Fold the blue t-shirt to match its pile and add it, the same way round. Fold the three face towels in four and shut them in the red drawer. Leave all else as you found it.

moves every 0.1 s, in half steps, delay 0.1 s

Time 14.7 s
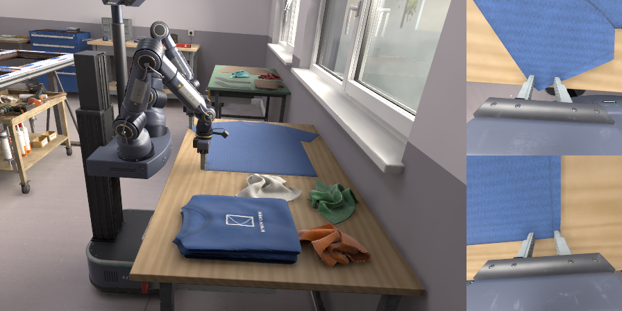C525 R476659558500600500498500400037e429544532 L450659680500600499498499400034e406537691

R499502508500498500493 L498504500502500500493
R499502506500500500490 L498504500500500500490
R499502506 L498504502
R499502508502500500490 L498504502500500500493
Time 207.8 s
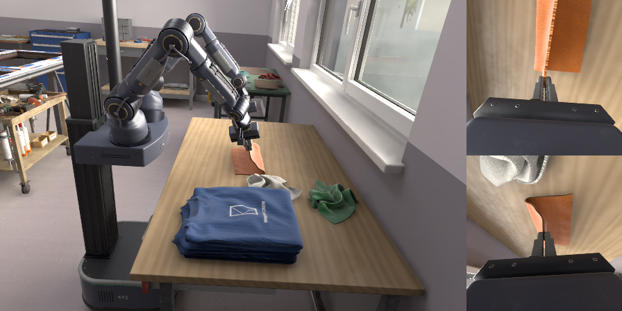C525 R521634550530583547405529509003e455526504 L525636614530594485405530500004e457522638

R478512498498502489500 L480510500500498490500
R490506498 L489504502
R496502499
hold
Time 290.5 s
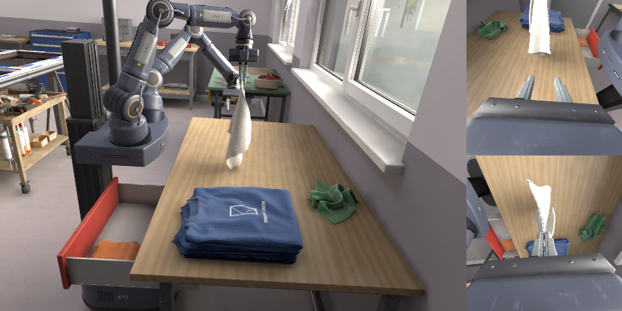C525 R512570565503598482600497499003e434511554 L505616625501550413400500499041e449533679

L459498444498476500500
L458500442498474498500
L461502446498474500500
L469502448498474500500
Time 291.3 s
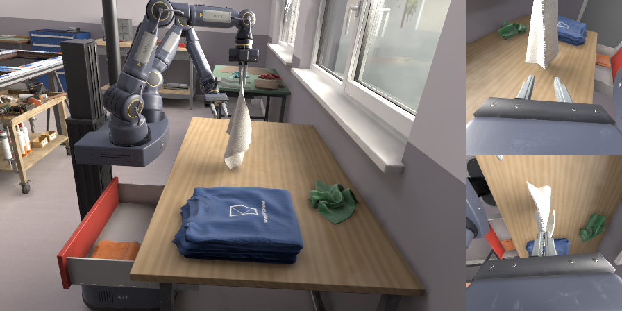C525 R512570564503598482600497499003e434511554 L492617604534547419408500462041e438525680

L502508466498482500500e524514500
L497514469497490504500e538490456
L498514479499494504500e541464410
L506500491500494498500e528452387
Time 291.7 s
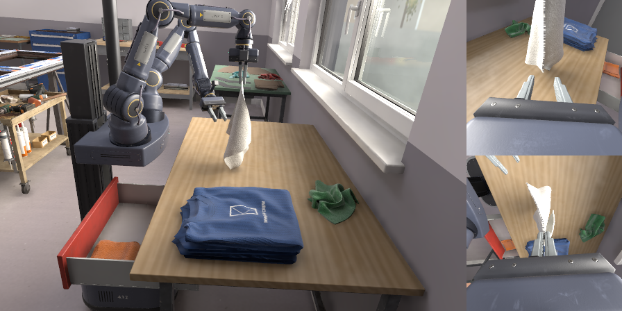C525 R512570565503598482600497499003e434511554 L492620597541547422412498452041e442526678

L509492496501494494500e515464405
L505496493501494496500e514480431
L504502491500494500500e516490442
L505506485500492500500e522492423
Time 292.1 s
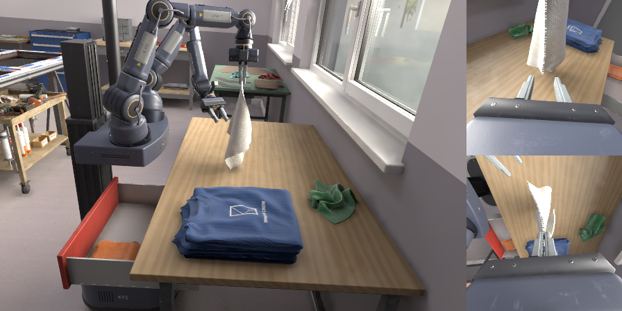C525 R512570564503598482600497499003e434511554 L494620596546546424415500448041e447519658

L508512477498488500500e530498392
L510514475500488498500e527504393
L508512479500490498500e520508422
L504506489500492498500e512506453
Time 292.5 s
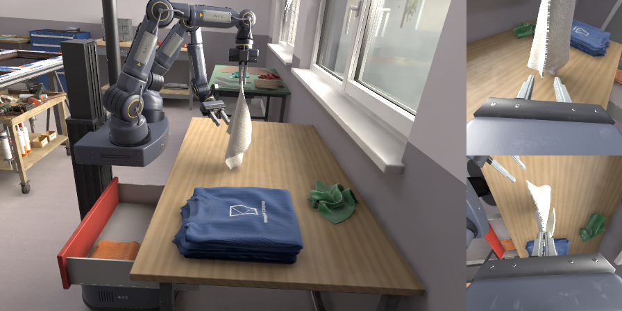C525 R512570564503598482600497499003e434511554 L496623591552546428419500441041e453519635

L501502496e505504481
Le501502496
hold
hold
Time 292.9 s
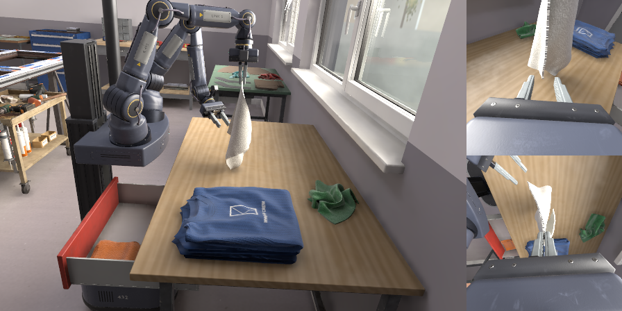C525 R512570564503598482600497499003e434511554 L496623590554546429420500440041e453519632

hold
hold
hold
hold
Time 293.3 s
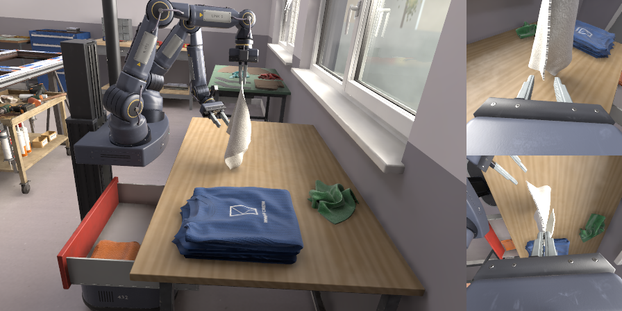C525 R512570564503598482600497499003e434511554 L496623590554546429420500440041e453519632

hold
hold
hold
hold
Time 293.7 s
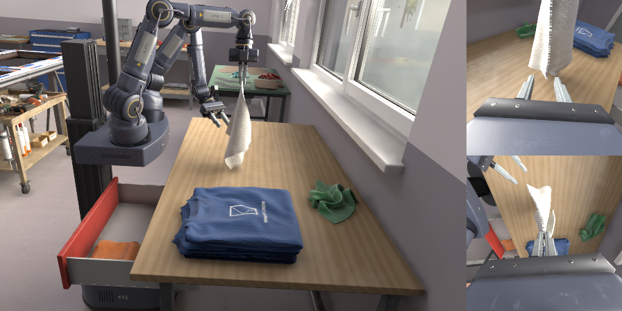C525 R512570564503598482600497499003e434511554 L496623590554546429420500440041e453519632

hold
hold
hold
hold
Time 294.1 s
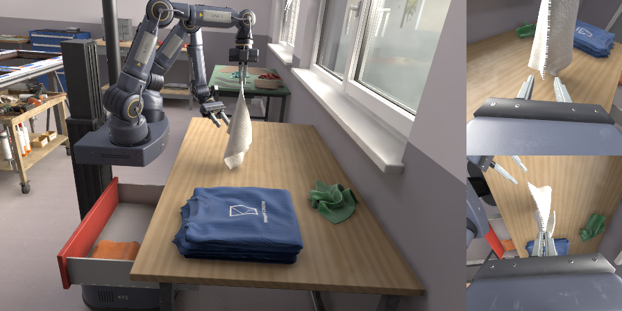C525 R512570564503598482600497499003e434511554 L496623590554546429420500440041e453519632

hold
hold
hold
hold
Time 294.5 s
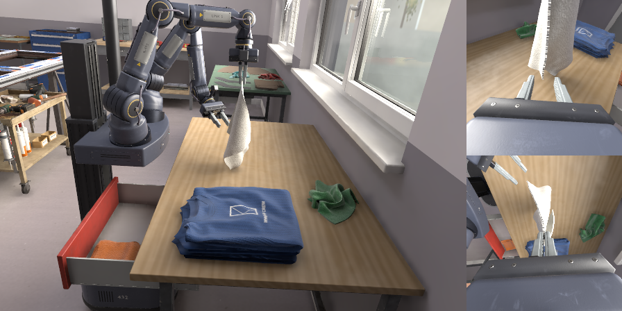C525 R512570564503598482600497499003e434511554 L496623590554546429420500440041e453519632

hold
hold
hold
hold
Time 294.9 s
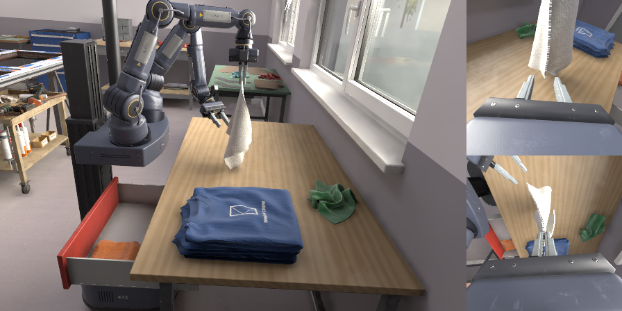C525 R512570564503598482600497499003e434511554 L496623590554546429420500440041e453519632

hold
hold
hold
hold
hold
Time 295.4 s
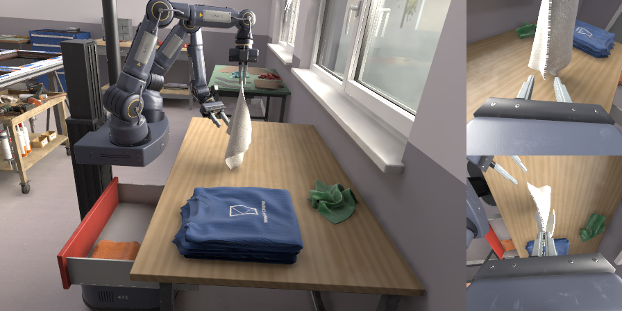C525 R512570564503598482600497499003e434511554 L496623590554546429420500440041e453519632

hold
hold
L501502496e506504489
L504504491500500500497e508508477
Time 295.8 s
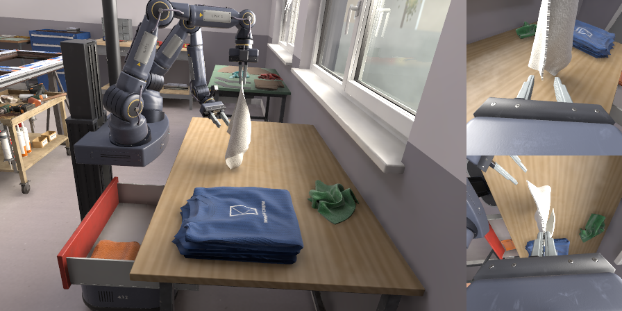C525 R512570564503598482600497499003e434511554 L496623590554546429420500440041e453519632

L509508485e512510470
L513510484e514514468
L515510484e514516468
L513512484e512516466
